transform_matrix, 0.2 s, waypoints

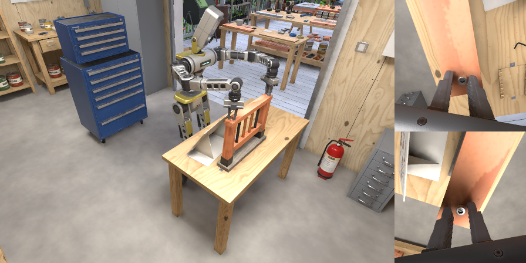R 573 -294 1099, 0 -1 -100, 83 55 -1, 22. L 576 127 1101, 1 1 -100, -90 44 0, 22. Base. Camera 1201 -1310 1860, -53 60 -59, 74 67 2
right matrix: -0.554 0.833 -0.002 0.573 0.833 0.554 -0.008 -0.294 -0.005 -0.006 -1.000 1.099; gripper: 0.022
left matrix: -0.435 -0.900 0.009 0.576 -0.900 0.435 0.008 0.127 -0.012 -0.005 -1.000 1.101; gripper: 0.022
base: 0.000 0.000 0.000

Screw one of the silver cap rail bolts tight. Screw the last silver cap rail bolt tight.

right matrix: -0.876 0.483 -0.011 0.573 0.483 0.876 -0.009 -0.294 0.005 -0.013 -1.000 1.098
left matrix: 0.030 -1.000 0.005 0.576 -0.999 -0.030 0.012 0.127 -0.012 -0.005 -1.000 1.101
